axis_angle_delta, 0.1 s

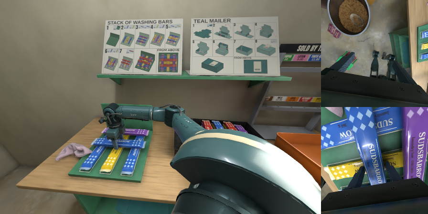R 540 -315 54, 1 0 -100, 50 -86 0, 59. L 423 228 361, 0 0 -100, 0 -100 0, 110. Base. Head -55 26. Camera 82 -75 506, 52 -74 -44, -82 -57 0

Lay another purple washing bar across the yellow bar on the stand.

right position: 0.0 0.0 0.6
left position: 0.0 0.0 0.0
